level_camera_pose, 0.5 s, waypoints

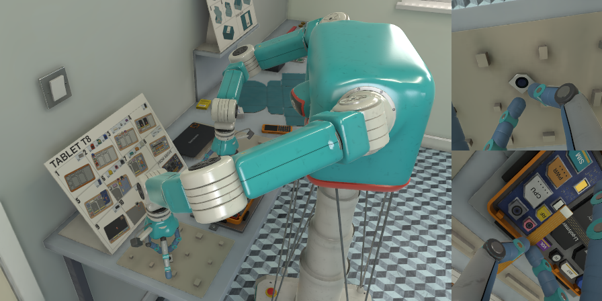R -11 774 1011, 0 100 0, -35 0 -94, 0, tips 0 -5 123, 83 0 119, 0 7 123, -79 0 120. L -169 798 702, 1 100 0, -97 1 -23, 8, tips 0 11 123, 96 0 108, 0 -11 123, -96 0 108. Base. Camera 837, -1 57 82, 100 1 0
R497693503500600500465500406000t500500500i500500500m500500500r500500500 L458700425501600500403501477008t500500500i500500500m500500500r500500500 B500500500

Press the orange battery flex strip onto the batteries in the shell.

R506694490500600500554500416000t500508495m500488493r501500501 L458700425501600500403501477009i499500501r499500500
